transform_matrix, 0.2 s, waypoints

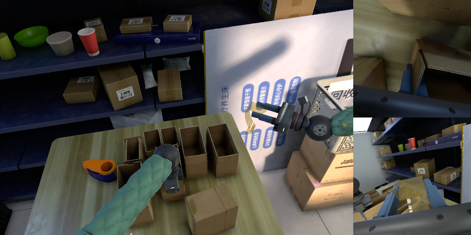R 736 353 340, 37 93 2, 93 -37 0, 48. L 516 657 106, 1 0 -100, 96 27 0, 2. Camera 25 492 979, 70 17 -69, 15 -99 -9
right matrix: -0.011 0.930 0.367 0.736 -0.020 -0.367 0.930 0.353 1.000 0.003 0.023 0.340; gripper: 0.048
left matrix: -0.275 0.962 0.006 0.516 0.962 0.275 -0.004 0.657 -0.005 0.004 -1.000 0.106; gripper: 0.002

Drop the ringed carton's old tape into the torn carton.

right matrix: -0.002 0.936 0.351 0.733 -0.006 -0.351 0.936 0.352 1.000 0.000 0.006 0.341; gripper: 0.038
left matrix: -0.275 0.961 0.006 0.516 0.961 0.275 -0.004 0.657 -0.005 0.004 -1.000 0.090; gripper: 0.000
